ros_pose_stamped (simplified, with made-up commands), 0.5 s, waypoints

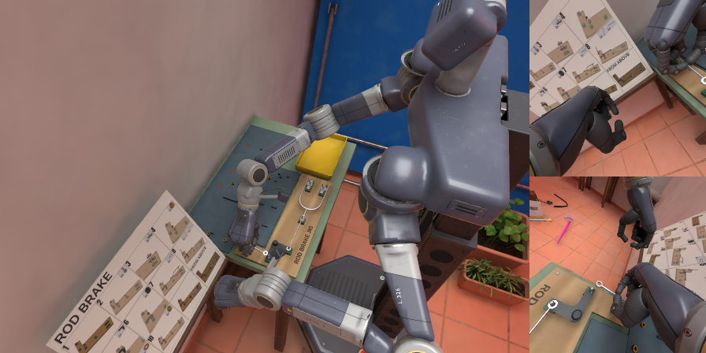R 384 235 52, -16 0 -99, 1 100 0, 0, tips 18 38 106, 19 53 107, 7 45 63, -10 43 56, -22 41 51. L 361 397 65, 0 0 -100, -100 1 0, 3, tips 18 -34 106, 18 -60 108, 7 -44 74, -10 -40 66, -22 -39 60. Base. Camera 138 705 1005, 26 -59 -76, -92 -39 0
right_pose: {position: {x: 0.3836, y: 0.2351, z: 0.0516}, orientation: {x: -0.003, y: -0.997, z: -0.002, w: 0.080}}
right_gripper: {position: 0.0000}
right_thumb: {thumb_x: 0.0179, thumb_y: 0.0384, thumb_z: 0.1062}
right_index: {index_x: 0.0190, index_y: 0.0527, index_z: 0.1075}
right_middle: {middle_x: 0.0068, middle_y: 0.0446, middle_z: 0.0631}
right_ring: {ring_x: -0.0101, ring_y: 0.0431, ring_z: 0.0558}
right_little: {little_x: -0.0219, little_y: 0.0414, little_z: 0.0512}
left_pose: {position: {x: 0.3612, y: 0.3970, z: 0.0646}, orientation: {x: 0.704, y: -0.710, z: 0.001, w: 0.002}}
left_gripper: {position: 0.0034}
left_thumb: {thumb_x: 0.0177, thumb_y: -0.0337, thumb_z: 0.1063}
left_index: {index_x: 0.0185, index_y: -0.0604, index_z: 0.1077}
left_middle: {middle_x: 0.0066, middle_y: -0.0439, middle_z: 0.0742}
left_ring: {ring_x: -0.0098, ring_y: -0.0400, ring_z: 0.0659}
left_little: {little_x: -0.0217, little_y: -0.0387, little_z: 0.0595}
base: {forward: 0.0000, left: 0.0000, turn_left: 0.000}

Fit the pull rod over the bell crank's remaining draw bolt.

right_pose: {position: {x: 0.3803, y: 0.2347, z: 0.0466}, orientation: {x: 0.020, y: -0.996, z: -0.020, w: 0.083}}
right_thumb: {thumb_x: 0.0186, thumb_y: 0.0450, thumb_z: 0.1027}
right_index: {index_x: 0.0202, index_y: 0.0469, index_z: 0.1041}
right_middle: {middle_x: 0.0068, middle_y: 0.0447, middle_z: 0.0631}
right_ring: {ring_x: -0.0102, ring_y: 0.0434, ring_z: 0.0556}
right_little: {little_x: -0.0213, little_y: 0.0416, little_z: 0.0519}
left_pose: {position: {x: 0.3614, y: 0.3969, z: 0.0645}, orientation: {x: 0.704, y: -0.710, z: 0.001, w: 0.002}}
left_thumb: {thumb_x: 0.0178, thumb_y: -0.0338, thumb_z: 0.1063}
left_index: {index_x: 0.0186, index_y: -0.0608, index_z: 0.1077}
left_middle: {middle_x: 0.0066, middle_y: -0.0440, middle_z: 0.0744}
left_ring: {ring_x: -0.0098, ring_y: -0.0408, ring_z: 0.0653}
left_little: {little_x: -0.0215, little_y: -0.0387, little_z: 0.0596}
base: {forward: -0.0001, left: 0.0001, turn_left: 0.000}
